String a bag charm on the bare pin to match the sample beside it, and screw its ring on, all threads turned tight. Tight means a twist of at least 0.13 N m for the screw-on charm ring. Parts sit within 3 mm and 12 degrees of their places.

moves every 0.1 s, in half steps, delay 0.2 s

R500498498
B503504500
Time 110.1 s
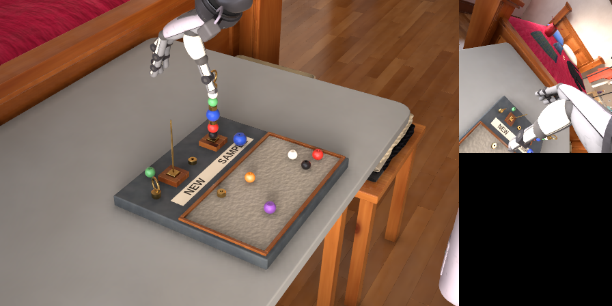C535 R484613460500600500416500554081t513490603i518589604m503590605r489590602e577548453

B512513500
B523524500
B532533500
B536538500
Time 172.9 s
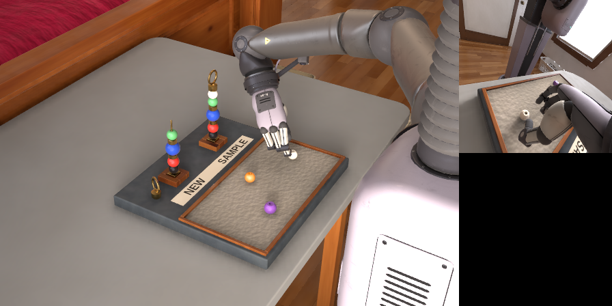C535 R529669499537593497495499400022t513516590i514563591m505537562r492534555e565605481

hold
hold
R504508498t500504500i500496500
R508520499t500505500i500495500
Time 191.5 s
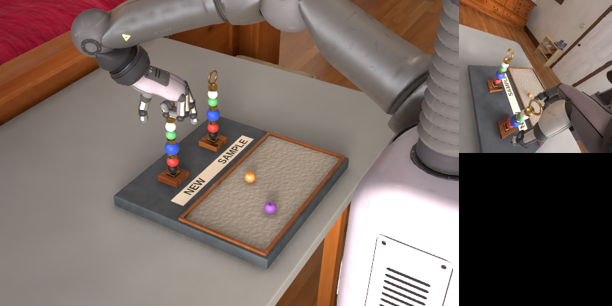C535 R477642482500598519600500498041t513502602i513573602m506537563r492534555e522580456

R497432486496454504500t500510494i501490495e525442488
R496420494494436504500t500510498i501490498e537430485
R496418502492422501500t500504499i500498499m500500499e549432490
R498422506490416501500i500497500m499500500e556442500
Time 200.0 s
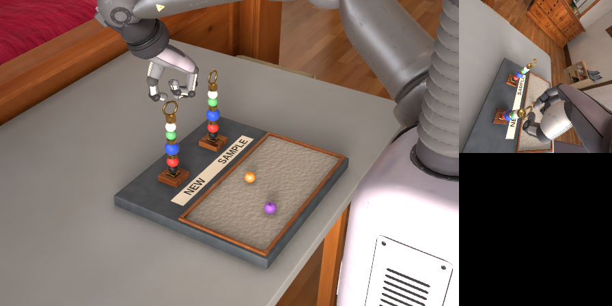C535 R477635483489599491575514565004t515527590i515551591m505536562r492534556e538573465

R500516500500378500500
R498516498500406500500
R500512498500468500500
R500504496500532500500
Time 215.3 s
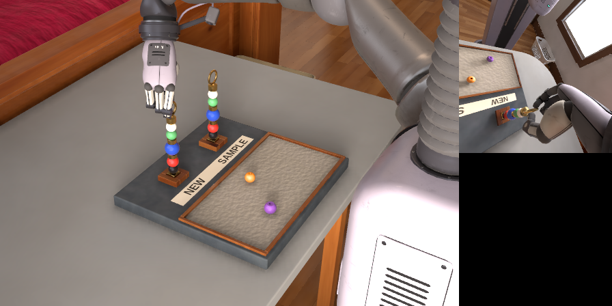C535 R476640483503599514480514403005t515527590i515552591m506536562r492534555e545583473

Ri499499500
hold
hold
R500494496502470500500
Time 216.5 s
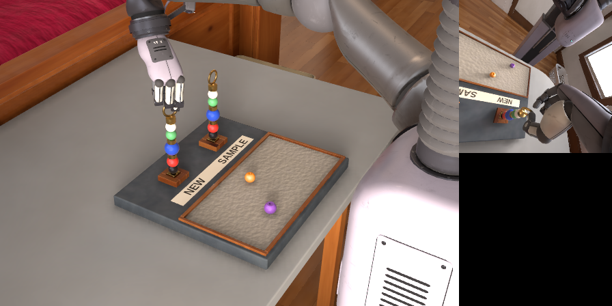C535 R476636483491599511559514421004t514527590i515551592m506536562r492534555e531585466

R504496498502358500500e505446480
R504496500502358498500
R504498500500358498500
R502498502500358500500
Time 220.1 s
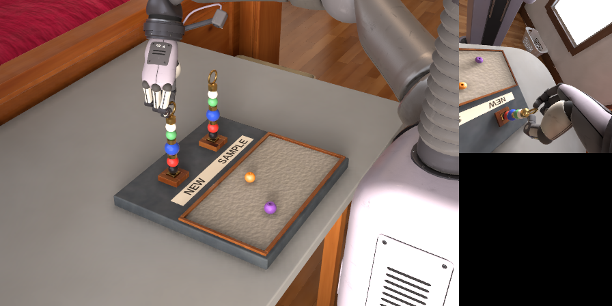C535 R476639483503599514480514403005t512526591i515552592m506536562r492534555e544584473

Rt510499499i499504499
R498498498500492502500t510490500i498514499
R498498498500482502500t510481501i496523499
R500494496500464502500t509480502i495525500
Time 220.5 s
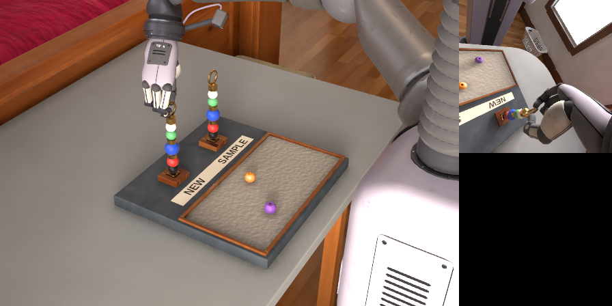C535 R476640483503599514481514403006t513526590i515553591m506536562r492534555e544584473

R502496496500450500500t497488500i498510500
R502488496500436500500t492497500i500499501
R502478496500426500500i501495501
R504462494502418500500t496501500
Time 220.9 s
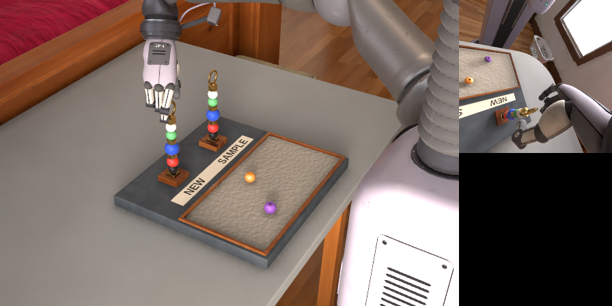C535 R476639483499599514504514401036t519507592i512575591m506536562r492534555e539585471

R507448490502414500500
R513432481502416500500
R522422472500420500500
R531424462500428498500
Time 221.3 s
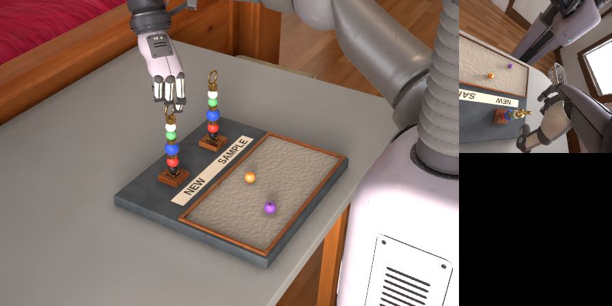C535 R477632482492599512551514415033t513508592i513571592m506536562r492534555e533583467

R533432458500438498500e529450490
R529448462500452500500e527452490
R520464471500468500500e521462490
R511480483500482500500e511478493
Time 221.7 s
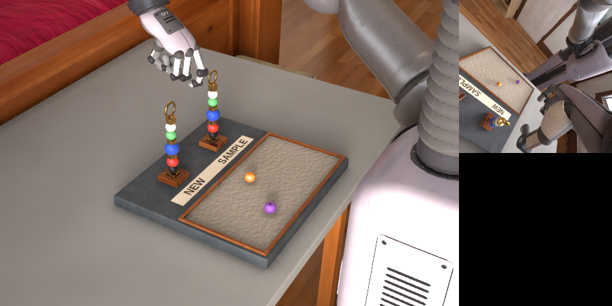C535 R482620476488599508582514444033t513508592i513571592m506536562r492534555e537574465

hold
hold
hold
hold
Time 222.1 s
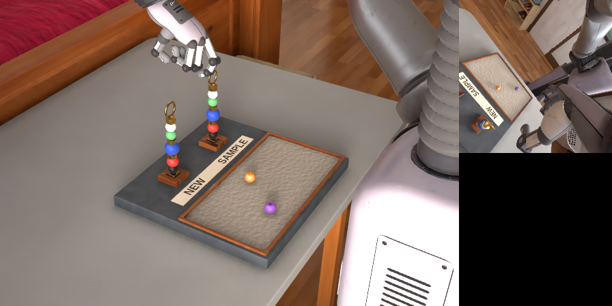C535 R483616473487599506587514454033t513508592i513571592m506536562r492534555e538571464

hold
hold
hold
hold
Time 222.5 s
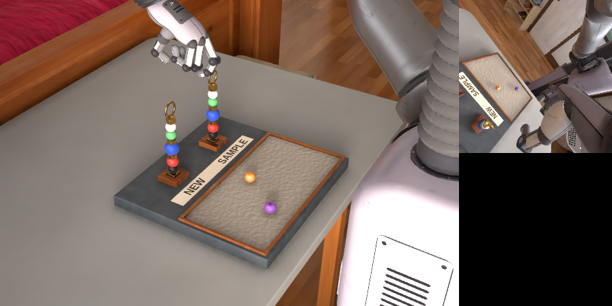C535 R483616473487599506587514453033t513508592i513571592m506536562r492534555e538571464

hold
hold
hold
hold
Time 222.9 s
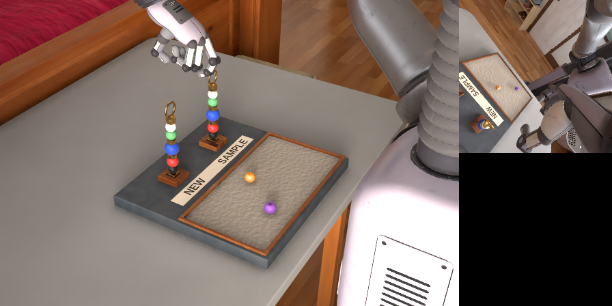C535 R483616473487599506587514453033t513508592i513571592m506536562r492534555e538571464

done
